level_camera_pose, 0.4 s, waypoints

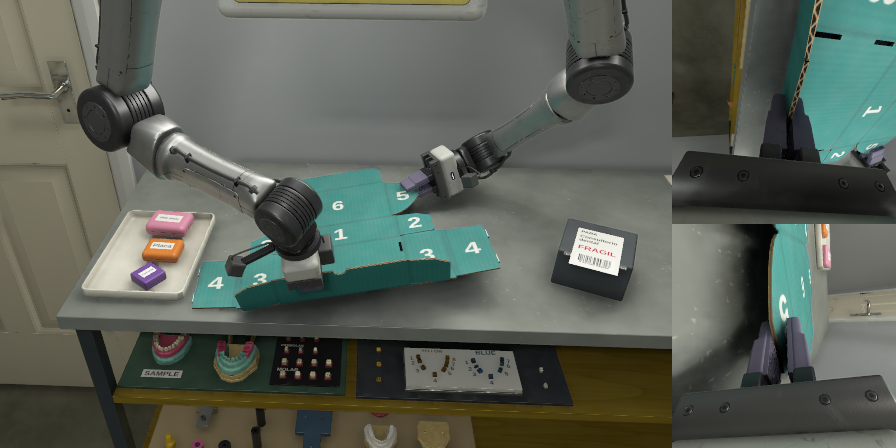R 150 653 1080, -89 32 -31, -34 -94 0, 10. L -43 631 760, 14 95 28, -9 -27 96, 3. Base. Camera 704, 0 57 83, 100 0 0
R537663520411532469466406500010 L489658440514595528491473596003 B500500500

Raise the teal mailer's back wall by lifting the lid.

R537663520411533469466406500000 L489658440514595528491473596000
